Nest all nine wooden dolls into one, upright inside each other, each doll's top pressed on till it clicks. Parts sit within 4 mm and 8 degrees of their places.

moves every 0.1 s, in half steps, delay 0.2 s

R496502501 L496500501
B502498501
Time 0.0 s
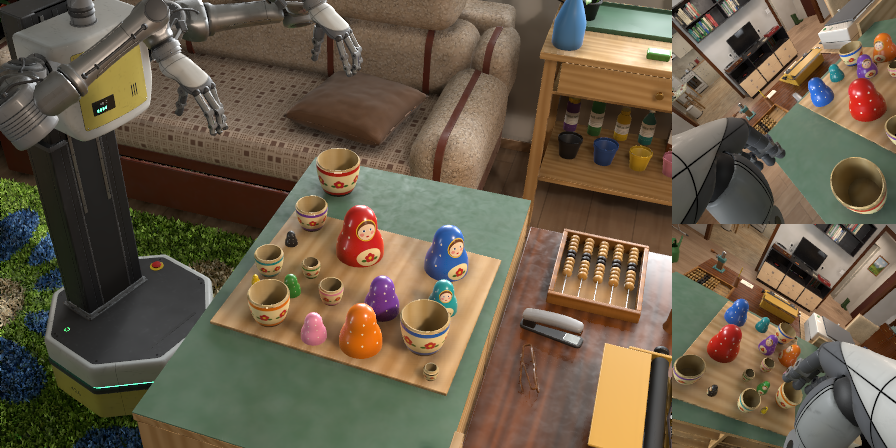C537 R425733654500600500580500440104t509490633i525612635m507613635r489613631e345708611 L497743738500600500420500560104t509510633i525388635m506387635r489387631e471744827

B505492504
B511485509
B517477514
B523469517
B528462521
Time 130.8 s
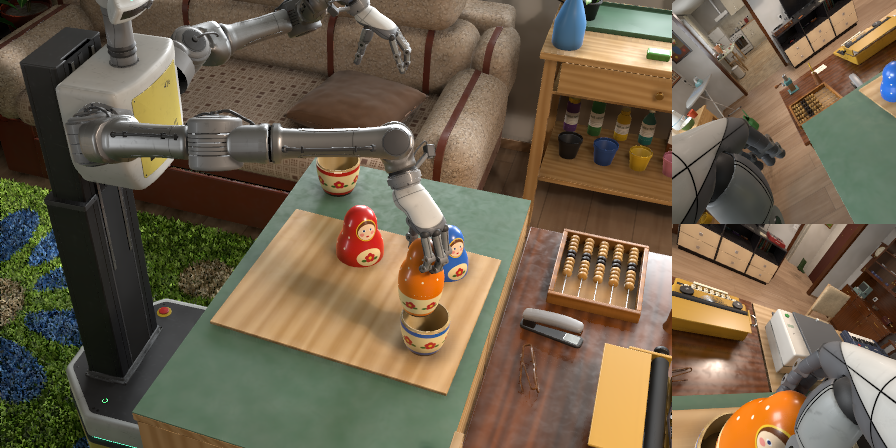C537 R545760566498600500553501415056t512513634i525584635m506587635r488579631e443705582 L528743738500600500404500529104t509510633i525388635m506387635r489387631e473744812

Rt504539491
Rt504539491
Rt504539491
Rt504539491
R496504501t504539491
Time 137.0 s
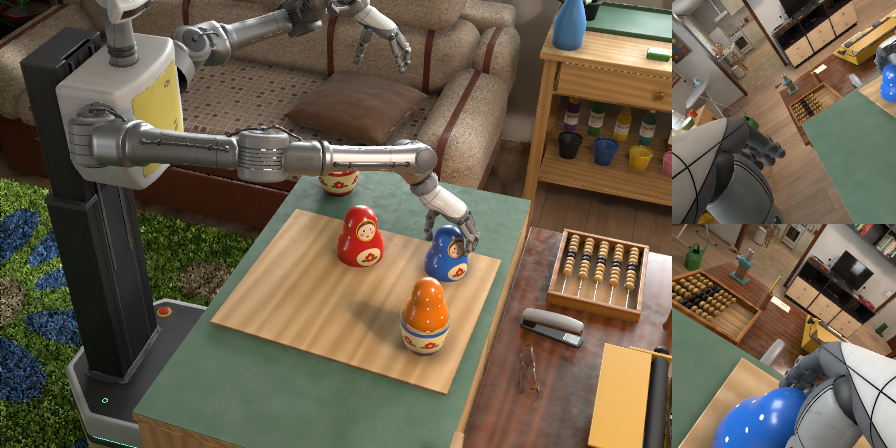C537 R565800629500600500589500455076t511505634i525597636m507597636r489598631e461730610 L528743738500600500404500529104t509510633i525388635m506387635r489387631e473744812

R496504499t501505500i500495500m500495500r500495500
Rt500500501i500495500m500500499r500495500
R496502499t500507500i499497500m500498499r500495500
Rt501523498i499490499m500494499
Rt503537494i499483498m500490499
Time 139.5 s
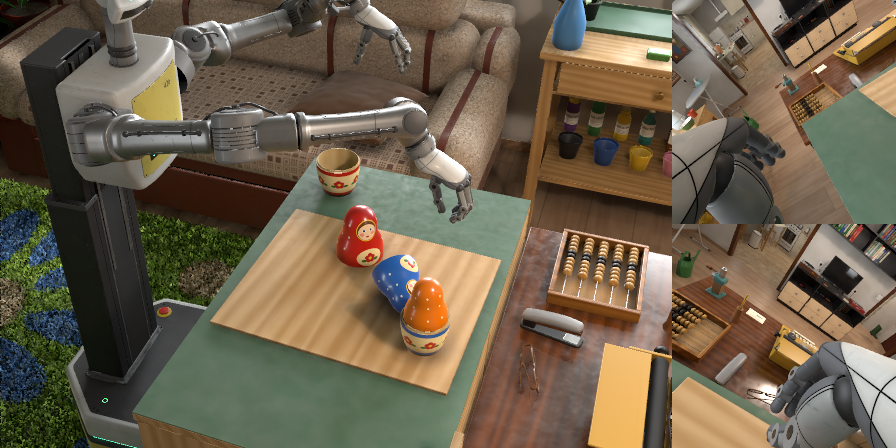C537 R559763610500600500589500455012t517539635i525564636m506570635r489571632e452709595 L528743738500600500404500529104t509510633i525388635m506387635r489387631e473744812

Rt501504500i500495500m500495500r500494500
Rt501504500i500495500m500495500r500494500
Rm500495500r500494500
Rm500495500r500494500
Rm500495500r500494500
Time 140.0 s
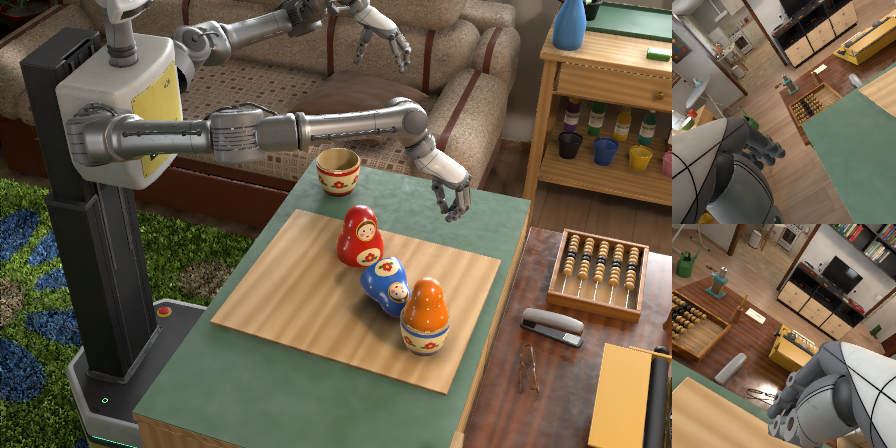C537 R559763610500600500589500455000t517545635i525557636m506562635r489562632e452709595 L528743738500600500404500529104t509510633i525388635m506387635r489387631e473744812

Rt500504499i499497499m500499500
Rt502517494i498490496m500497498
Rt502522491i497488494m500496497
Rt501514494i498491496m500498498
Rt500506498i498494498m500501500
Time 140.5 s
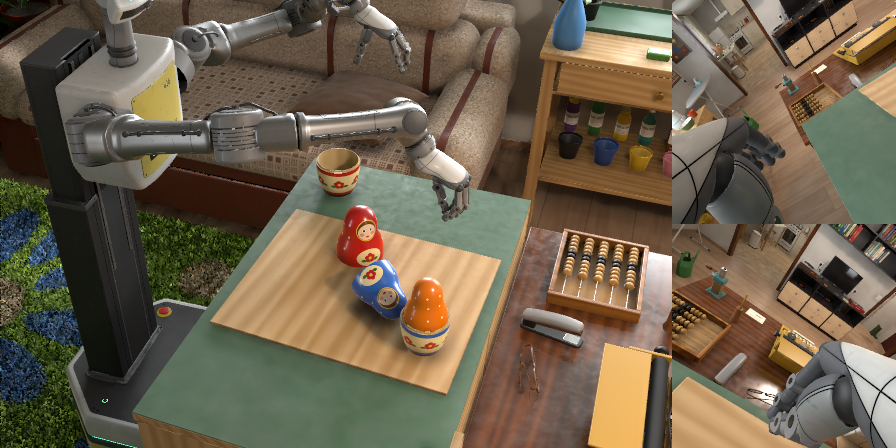C537 R559763610500600500589500455000t518547634i525556636m506556634r489555632e452709595 L528743738500600500404500529104t509510633i525388635m506387635r489387631e473744812

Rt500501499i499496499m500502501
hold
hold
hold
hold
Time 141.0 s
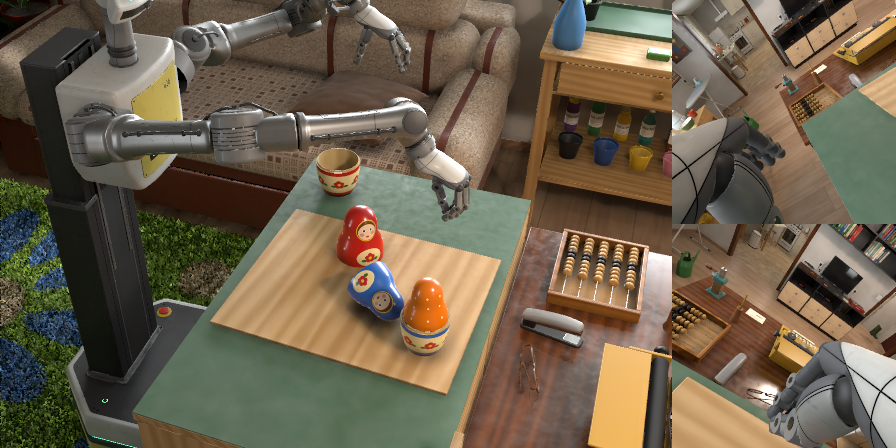C537 R559763610500600500589500455000t518546634i525557636m506558635r489555632e452709595 L528743738500600500404500529104t509510633i525388635m506387635r489387631e473744812

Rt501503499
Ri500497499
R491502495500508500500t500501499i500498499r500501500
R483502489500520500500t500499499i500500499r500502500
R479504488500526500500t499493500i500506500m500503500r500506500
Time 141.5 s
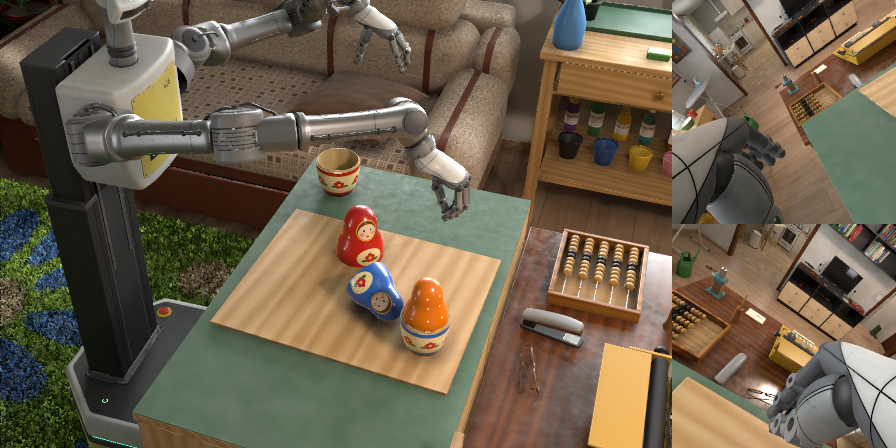C537 R559763610500600500589500455000t518546634i526556636m506558635r489555632e452709595 L528743738500600500404500529104t509510633i525388635m506387635r489387631e473744812

R477508487500528500500t499495501i500505501m500501501r500503500
R478514486499530502500t499494501i500505501m500504501r500505500
R478516486499530502500t500498500i500501499m500502500r500502500
R479516486499530502500t499496500i499504499m500505500r500505500
R479514488499530502500t500499500i500502500m500501500r500501500
